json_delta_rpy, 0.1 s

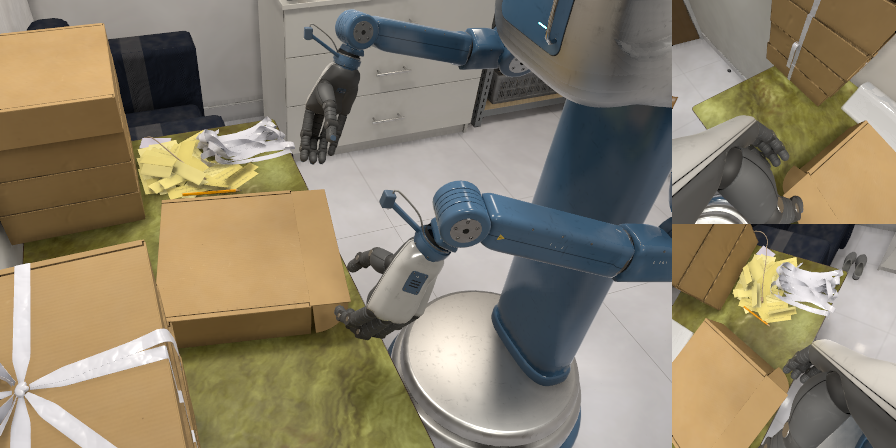R 449 -284 197, 33 78 -54, 18 -61 -77, 127, tips 21 -8 176, 30 141 178, 6 140 178, -18 141 173, -40 141 149. L 526 140 176, 28 -69 -67, -44 -71 55, 65, tips 21 -23 176, 30 -109 178, 6 -110 177, -18 -110 173, -39 -113 155. Camera 822 816 1019, -27 -69 -68, -94 33 3

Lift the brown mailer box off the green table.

{"right": {"position": {"x": 2.1, "y": 3.0, "z": -14.5}}, "left": {"position": {"x": 0.9, "y": -5.3, "z": -15.2}, "grip": 0.48}}
